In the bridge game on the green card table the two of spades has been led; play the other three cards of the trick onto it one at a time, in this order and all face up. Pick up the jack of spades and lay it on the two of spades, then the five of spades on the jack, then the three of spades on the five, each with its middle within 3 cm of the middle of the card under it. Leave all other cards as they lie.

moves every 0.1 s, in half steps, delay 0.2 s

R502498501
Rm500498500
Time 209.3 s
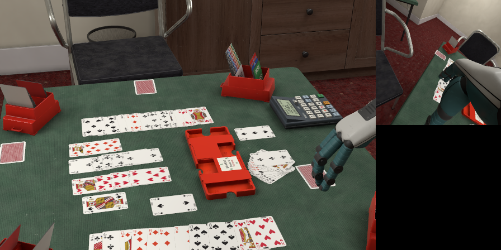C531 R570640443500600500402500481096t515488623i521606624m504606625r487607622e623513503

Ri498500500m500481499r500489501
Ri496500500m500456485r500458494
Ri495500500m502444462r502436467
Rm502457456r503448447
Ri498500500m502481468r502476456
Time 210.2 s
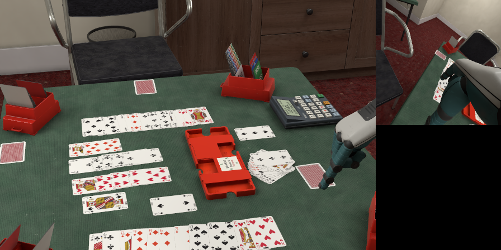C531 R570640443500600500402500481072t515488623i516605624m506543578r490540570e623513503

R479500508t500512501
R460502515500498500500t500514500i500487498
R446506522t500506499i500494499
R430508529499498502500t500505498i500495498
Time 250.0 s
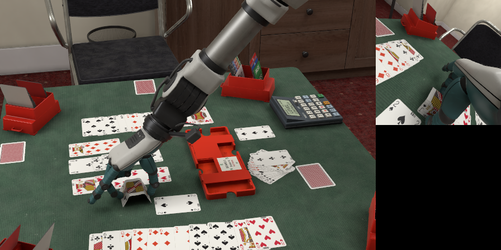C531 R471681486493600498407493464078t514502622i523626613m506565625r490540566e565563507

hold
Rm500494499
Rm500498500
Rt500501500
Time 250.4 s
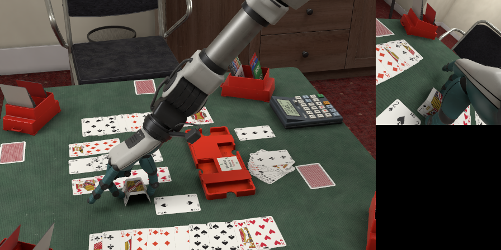C531 R471681486493600497407493464075t514503622i523626613m504558626r490540566e565563507

R500504500
R500502500t499500500
Rt499499499
hold
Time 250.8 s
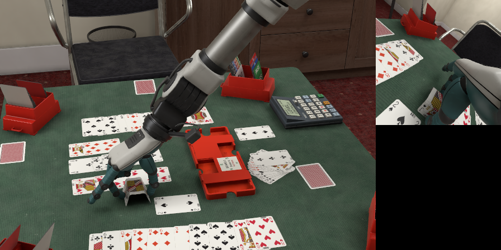C531 R471681486493600497407493464075t514502622i523626613m504559627r490540566e565563507

Rt499499500
Rt498499500
hold
Rt498498500
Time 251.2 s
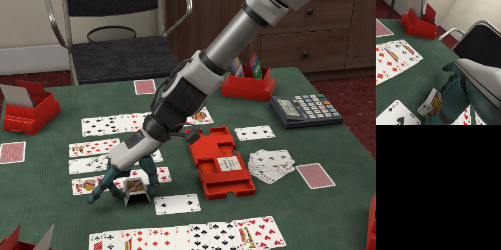C531 R470681486493600497407492464076t514501622i523626613m504558627r490540566e565563507

Rt503511503m500497499
Rt504516502
hold
Rt503513501
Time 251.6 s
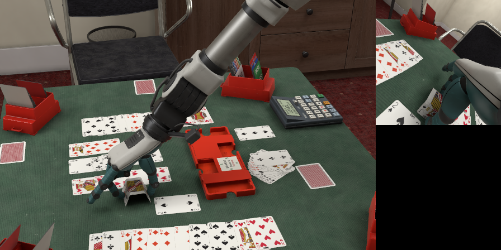C531 R470680487493600497407493464075t514502623i523626613m504558627r490540566e565563507

Rt500506500m501497499
Rt499503500
Rt499502500
Rt499501500m500498499
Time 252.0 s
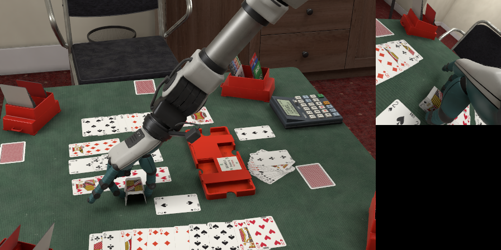C531 R471680487493600497407493464069t516508624i523626613m504557627r490540566e565563507

Rm500499499
Rt499500500
hold
Rt499499500
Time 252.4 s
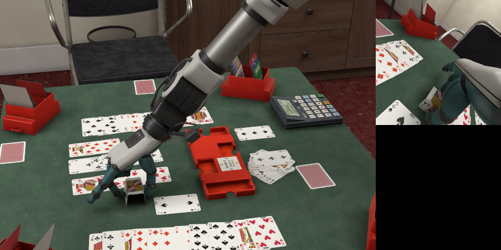C531 R470680486493600497407493464069t515508624i523626613m504558626r490540566e565563507

hold
Rt503516501
Rt503518501
Rm500498499
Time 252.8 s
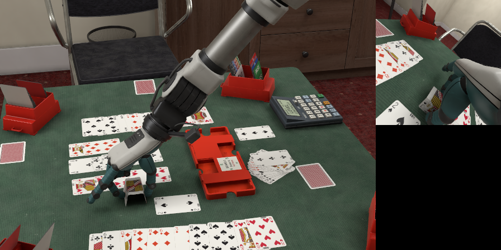C531 R470680486493600497407493464070t515508624i523626613m504558626r490540566e565563507

Rt501511500m500497499
Rt500503500
Rt499501500
Rt499500500
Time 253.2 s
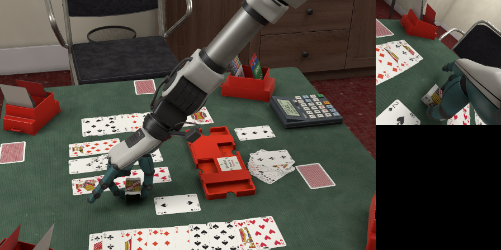C531 R471680486493600497407493464060t517517625i523626613m504557626r490540566e565562507

Rt499499500
Rm500499500
hold
Rt498499501
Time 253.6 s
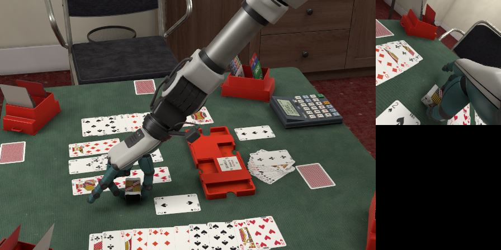C531 R470680486493600497407493464061t517516625i523626613m504557626r490540566e565563507

Rt498498501m500499499
hold
Rt498497500
Rt497497500m500499500
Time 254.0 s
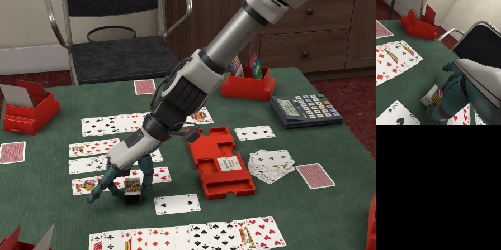C531 R470680486493600497407492464062t517516626i523626613m504559627r490540566e565562507

R503506503
R503504503t497497500m500499500
R503502503t497496500
R503498503m500499499
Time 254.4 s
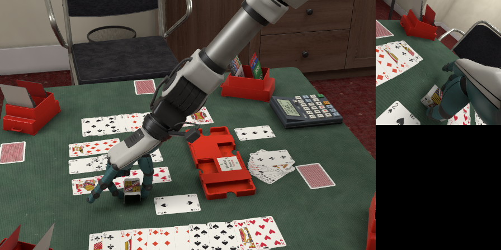C531 R470680486493600497407492464062t517516626i523626613m504560627r490540566e565562507

R502494501t497497500
R503486500t498501500m500498499
R501478498t499504501
R503470500t500504501
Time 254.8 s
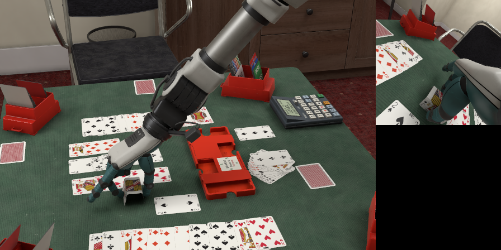C531 R470679487493600497407492465068t514511626i523626613m504560627r490540566e566562507

R502462501
R502452501
R502458501
R503474500
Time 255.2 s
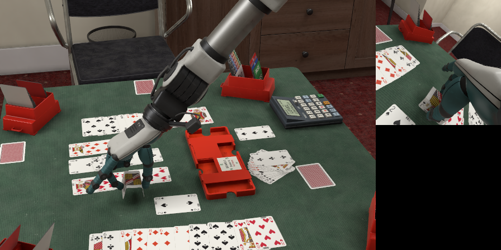C531 R470671487492600497407492465066t514512626i523626613m504560627r490540566e566556511

hold
hold
hold
R515492495500502500500
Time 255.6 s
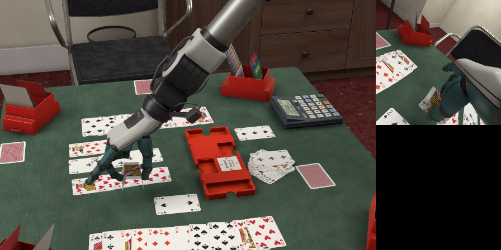C531 R471670487493600497407492464066t514512626i523626613m504560627r490540566e567553513

R532488491501504498500
R554488484501506498500
R571494483501508498500
R582500476503510497500
R581510478503510497500e565498424
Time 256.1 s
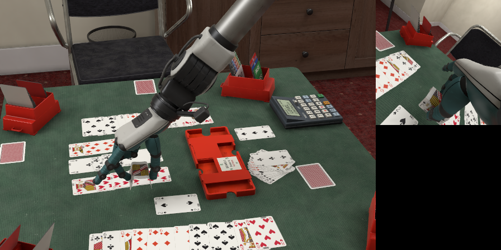C531 R480668484493600498405493468066t514512626i523626613m504560627r490540566e575550503

R557526486501510496500e541518438
R531538492e517534456
R508538499501504498500e499534477
R503530500e495528485
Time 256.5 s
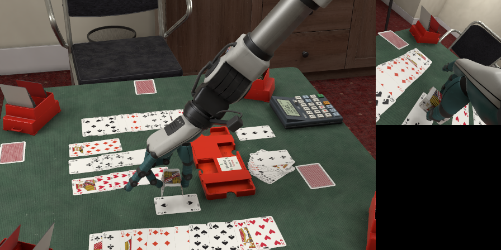C531 R492672481496600499403495474066t514512626i523626613m504560627r490540566e584552490

R501520498e495522490
R502516501
hold
hold
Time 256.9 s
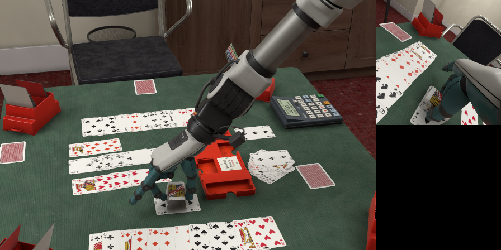C531 R492679481496600499403496475066t514512626i523626613m504560627r490540566e584557488

R501498498
hold
Rt499498501m500508500
Rt499497501m500512500
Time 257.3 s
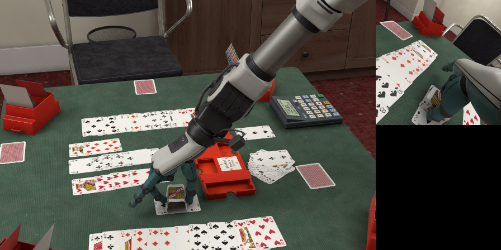C531 R492679480496600499403496475066t514512626i523626613m504560627r490540566e583557487

Rt499497500m500516503
Rt500501500m501520503
Rt500505499m501520502
Rt500503498m501520500
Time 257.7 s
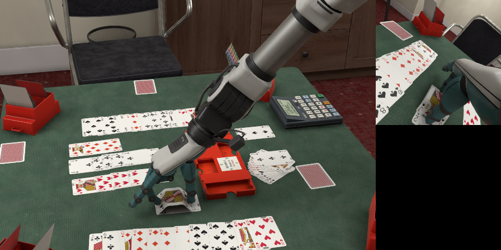C531 R492679480496600499403496475081t513508627i523626613m504582630r490540566e583557487

Rt499494499m500514498
Rt499488499m499511496
Rt499487499m499509496
Rm500506497
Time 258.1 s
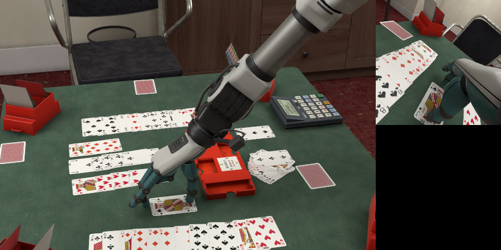C531 R492679480496600499403496475093t513505626i523626613m504599629r490540566e583557487

Rt499495499
hold
hold
R504492501
R506488502
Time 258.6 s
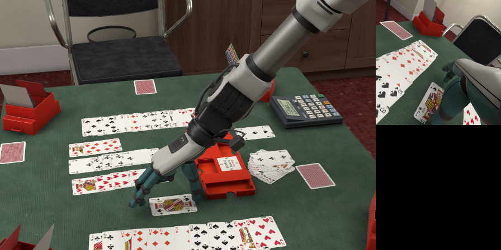C531 R492679480496600499403496475096t511496625i523626613m504605626r490540566e583557487

R506480502
R504474501
R504466501
R504464501
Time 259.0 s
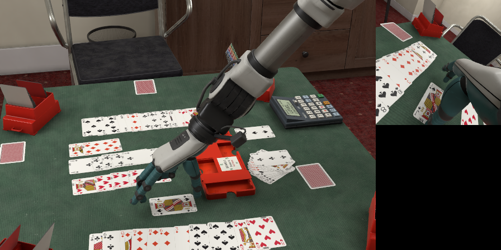C531 R493676481496600499403496475096t511496625i523626613m504605626r490540566e584554488

R502474501
hold
hold
R503496500
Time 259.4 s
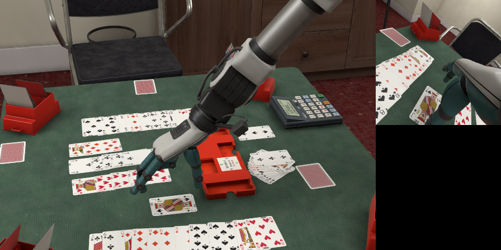C531 R493672481496600499403496475096t511496625i523626613m504605626r490540566e585550491

Rt504491498i495487507m500474496
Ri492480510m501441466
Ri493481509m502443452
Rm502468458
hold
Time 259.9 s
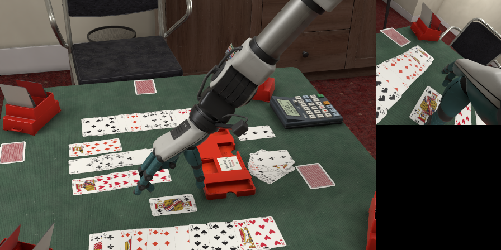C531 R493672481496600499403496475082t515489623i517612621m505560609r490540566e585550491

Ri500499500m500498493
Rm500500496
hold
hold
